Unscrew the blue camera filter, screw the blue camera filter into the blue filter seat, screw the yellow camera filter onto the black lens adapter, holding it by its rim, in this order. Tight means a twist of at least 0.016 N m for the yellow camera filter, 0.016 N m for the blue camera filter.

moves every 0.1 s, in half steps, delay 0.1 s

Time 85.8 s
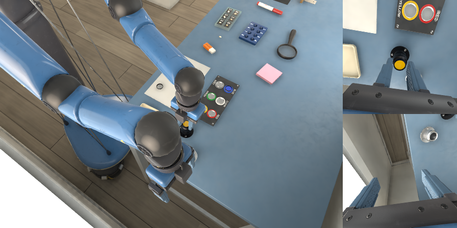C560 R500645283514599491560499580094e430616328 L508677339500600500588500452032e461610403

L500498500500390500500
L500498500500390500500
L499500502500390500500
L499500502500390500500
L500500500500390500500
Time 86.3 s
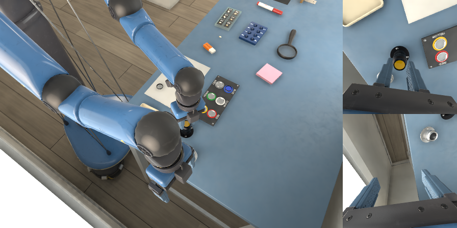C560 R500645283514599491560499580094e430616328 L508677339500600500585500552032e461610404

L500498500500390500500
L500498500500390500500
L499500502500390500500
L500500500500392500500
L500500500500390500500
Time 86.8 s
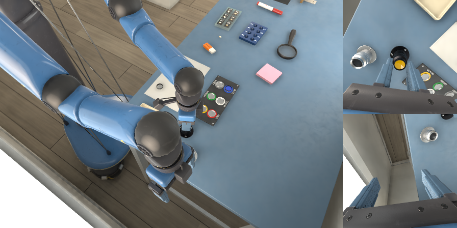C560 R500645283514599491560499580094e430616328 L508677339500600500497500600032e461610404

L500498500500390500500
L499498502500416500500
L500498500500460500500
L500500500
hold
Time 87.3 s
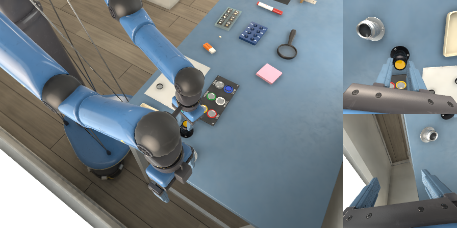C560 R500645283514599491560499580094e430616328 L508677339500600500433500574032e461609403

L499500502500500500497
hold
hold
L500498500500500500497
L500500500500500500497
L500500500500500500496
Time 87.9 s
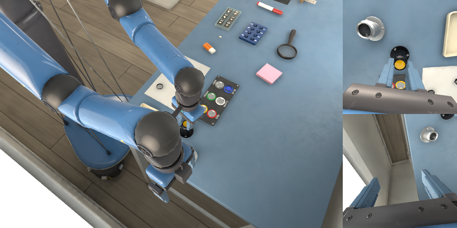C560 R500645283514599491560499580094e430616328 L508677339500600500433500574027e461610403

hold
hold
L500500500500500500497
L500500500500500500497
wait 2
L500502500500548500500
L500502500500594500500
L500502500500608500500
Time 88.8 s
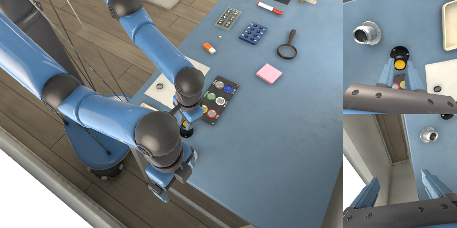C560 R500645283514599491560499580094e430616328 L508677339500600500453500588026e461609403

L500502500500610500500
L500502500500610500500
L500502500500610500500
L500502500500610500500
L499502502500610500500
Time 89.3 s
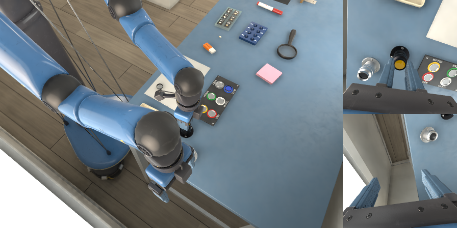C560 R500645283514599491560499580094e430616328 L508677339500600500553500585026e461609403

L499502502500610500500
L500502503500610500500
L500502503500610500500
L500502503502608501500
L502502501502608501500
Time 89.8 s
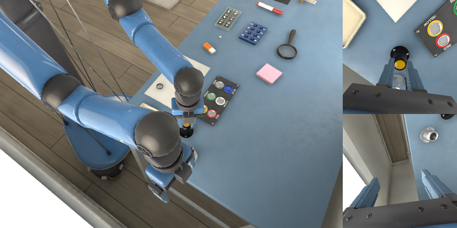C560 R500645283514599491560499580094e430616328 L508677339500600500600500496026e461610404

L502502501500610500497
L502500501500610500500
L502500501500610500500
L502500501498610499500
L502500501498608499500
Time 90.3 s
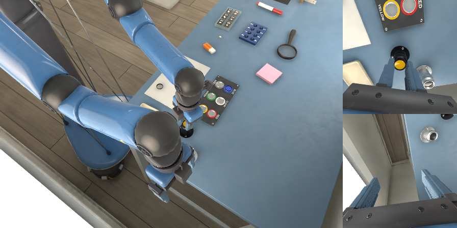C560 R500645283514599491560499580094e430616329 L508677339499600500547500412026e461609403

L502500501500608500500
L502500501500610500500
L502500501498610499500
L502500501498602499506
L502500501501564498500
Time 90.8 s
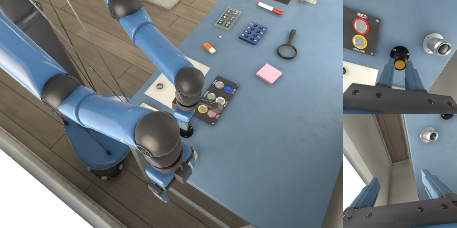C560 R500645283514599491560499580094e430616328 L508677339500600500448500415026e461610404

L502500501501522498500
hold
L498500499500492500500
L498500499500454500500
L500498500500412500500
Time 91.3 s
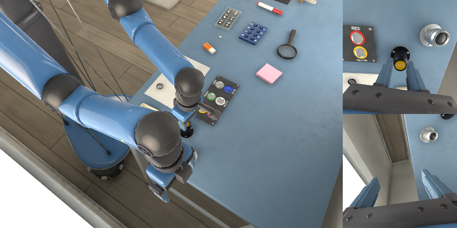C560 R500645283514599491560499580094e430616329 L508678339500600500438500421032e461610403

L500498500500392500500
L500500500500390500500
L500500500500390500500
L500498500498390499500
L500498500498390499500
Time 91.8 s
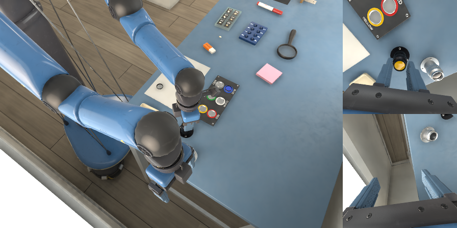C560 R500645283514599491560499580094e430616328 L508678339500600500534500406032e461609403

L499500502500390500500
L499500502502392501500
L499500502500392500500
L500500500500390500500
L500500500500390500500
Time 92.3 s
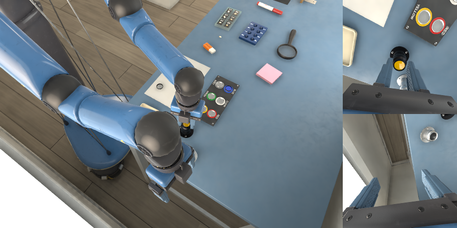C560 R500645283514599491560499580094e430616328 L508678339500600500598500482032e461610404

L500498500500390500500
L497500500500390500500
L499500502500390500500
L500498500500390500500
L500498500500392500500
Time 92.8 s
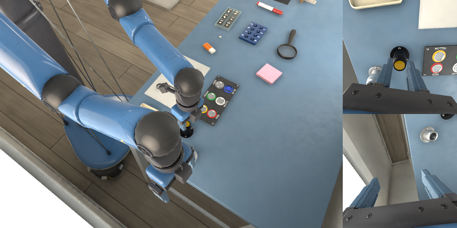C560 R500645283514599491560499580094e430616328 L508678339500600500564500576032e461610403

L500500500500392500500
L499500502500390500500
L500498500500390500500
L500500500500390500500
L500500500500398500500
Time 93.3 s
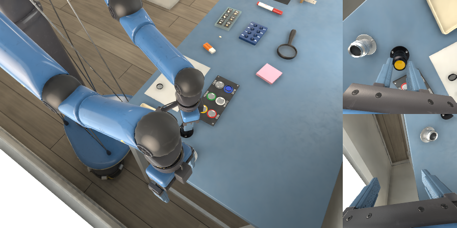C560 R500645283514599491560499580094e430616328 L508678339500600500466499594032e461609403

L500498500498436499500
hold
hold
L499500502500500500497
hold
L500500500500500500497
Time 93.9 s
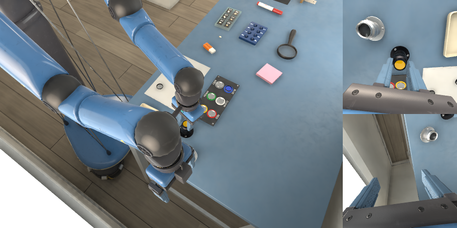C560 R500645283514599491560499580094e430616328 L508678339500600500433500574032e461610404

L500498500500500500497
L500498500500500500497
L500500500500502500497
hold
L500498500500500500497
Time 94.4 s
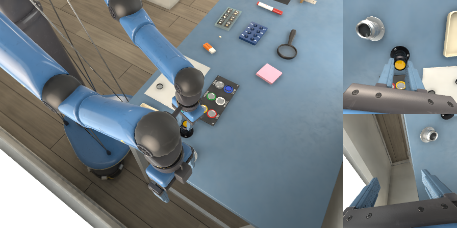C560 R500645283514599491560499580094e430616328 L508678339500600500434500575027e461610404

hold
L500498500500500500497
L500498500500500500497
L500498500500500500497
L500498500500500500497
L500498500500500500497
L500498500500500500497
L500498500500500500497
L500498500500500500497
L500498500500524500497
L500498500500570500497
L500498500500600500497
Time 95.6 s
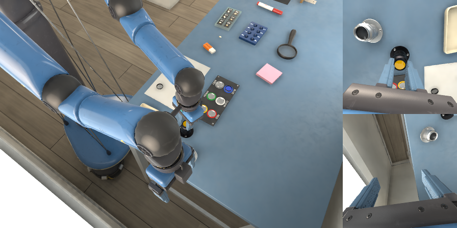C560 R500645283514599491560499580094e430616328 L508678339500600500445500584026e461609403

L500500500500608500497
L500500500500610500497
L499500502500610500500
L499498502500610500497
L499498502500610500497
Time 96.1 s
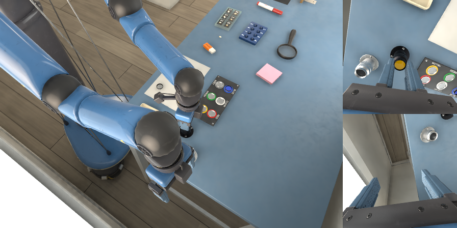C560 R500645283514599491560499580094e430616328 L508678339500600500544500590026e461610403

L499498502500610500500
L499500502500608500497
L499500502500608500500
L499500502500610500500
L500500503500610500500
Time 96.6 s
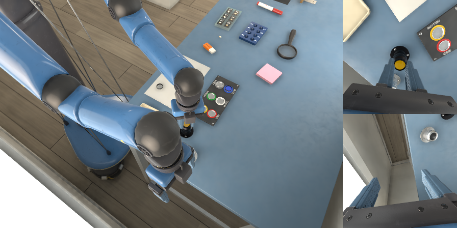C560 R500645283514599491560499580094e430616328 L508678339500600500600500507026e461610404

L500498503500610500500
L500500503501610498500
L502500501501610498500
L502500501500610500500
L502500501500610500500
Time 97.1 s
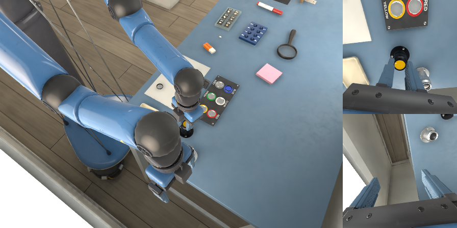C560 R500645283514599491560499580094e430616328 L507678339500600500556500417026e461610403

L502500501500610500500
L502498501500608500500
L502498501500608500500
L502500501498610499500
L502500501498586499510
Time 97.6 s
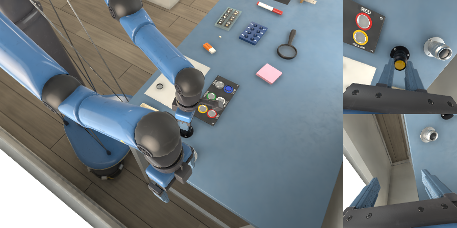C560 R500645283514599491560499580094e430616328 L507678339499600500457500410026e461609403

L501500498501540498506
L501498498501510498500
hold
L500500500500474500500
L499500502500430500500
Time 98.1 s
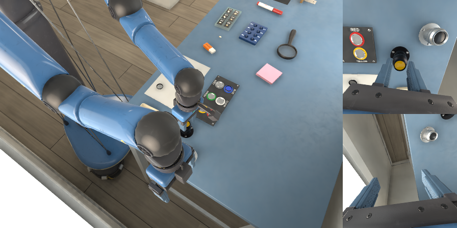C560 R500645283514599491560499580094e430616329 L508678339500600500435500424032e461609403

L499498502498400499500
L500498500498392499500
L500500500500390500500
L500498500500390500500
L499498502500390500500
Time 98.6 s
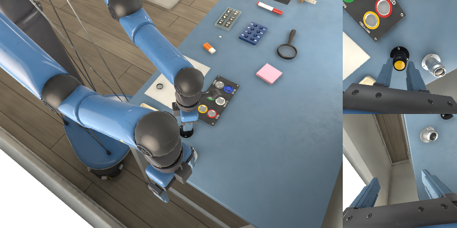C560 R500645283514599491560499580094e430616328 L508678339500600500524500403032e461610403

L499500502500390500500
L500500500500390500500
L500498500500390500500
L500498500500390500500
L499500502500390500500
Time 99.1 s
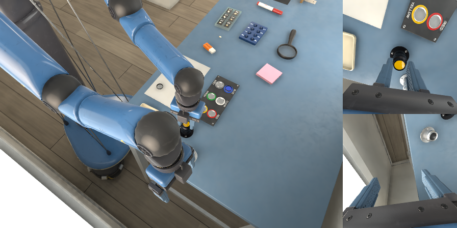C560 R500645283514599491560499580094e430616328 L508677339500600500596500472032e461610403

L500500500500390500500
L500500500500392500500
L500498500500392500500
L499500502500390500500
L499500502500390500500
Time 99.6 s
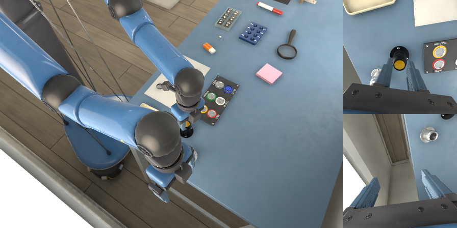C560 R500645283514599491560499580094e430616328 L508678339500600500572500569032e461609403

L500498500500390500500
L500498500500390500500
L500500500498390499500
L498500499498390499500
L497500500500390500500
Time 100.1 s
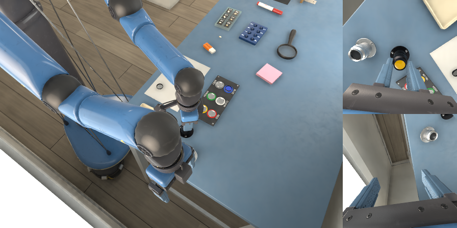C560 R500645283514599491560499580094e430616328 L508678339500600500476500597032e461610403

L499498502500390500500
L500498500500390500500
L500500500500392500500
L500500500500392500500
L500500500500390500500
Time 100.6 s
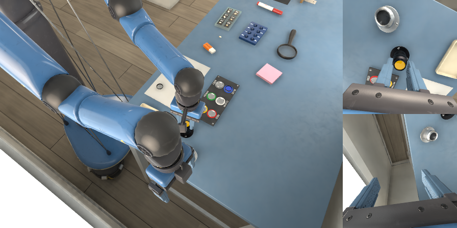C560 R500645283514599491560499580094e430616328 L508678339500600500404500529032e461609403

L500498500500390500500
L500498500500414500500
L500498500500460500500
L500500500500490500500
hold
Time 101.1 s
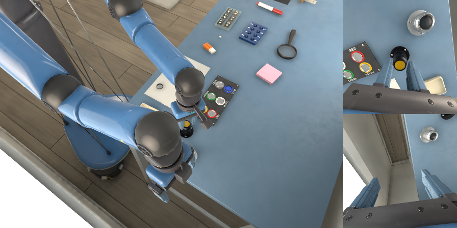C560 R500645283514599491560499580094e430616328 L508678339499600500409500459032e461609403

L499498502498502499497
L499498502498502499497
hold
L500500500500500500497
L500500500500500500497
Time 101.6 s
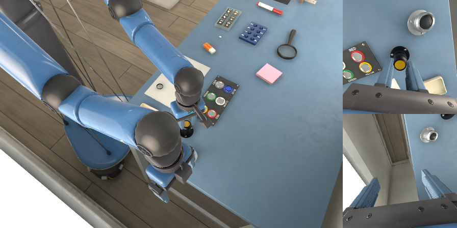C560 R500645283514599491560499580094e430616328 L508678339500600500408500460029e461610404

hold
L500498500500500500497
hold
L500498500500500500497
L500498500500500500497
L500498500500500500497
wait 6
L500496500500546500496
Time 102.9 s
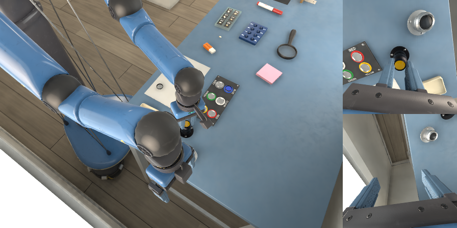C560 R500645283514599491560499580094e430616328 L508678339500600500408500460026e461610404

L500496500500592500508
L500496500500608500500
L500496500500610500500
L500496500498610499500
L500498500498610499500
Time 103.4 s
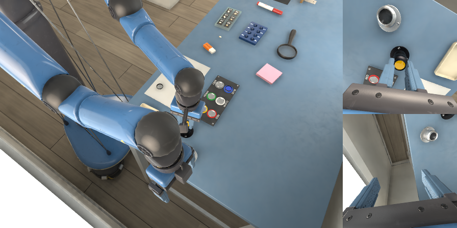C560 R500645283514599491560499580094e430616328 L508678339500600500406500534026e461609403

L500498500500610500500
L500498500500610500500
L500498500500608500500
L500498500500608500500
L500498500500610500500
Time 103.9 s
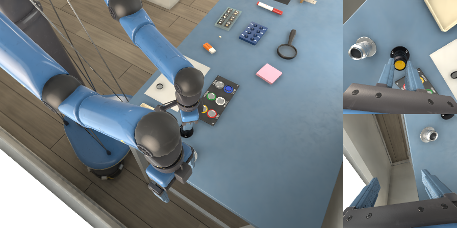C560 R500645283514599491560499580094e430616328 L508678339500600500493500600026e461610404

L500498500500610500500
L500498500500610500500
L500498500500610500500
L500498500500610500500
L500498500500610500500
